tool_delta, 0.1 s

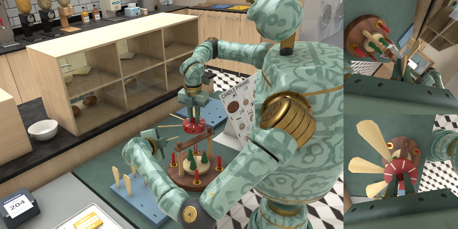R 47 585 1026, 0 100 1, 88 1 -47, 17. L -73 613 925, 36 40 84, -19 -85 49, 2. Base. Camera 853, -3 48 88, 100 7 0

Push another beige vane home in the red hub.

R500500500500500500483 L493505516494491489498 B500500500
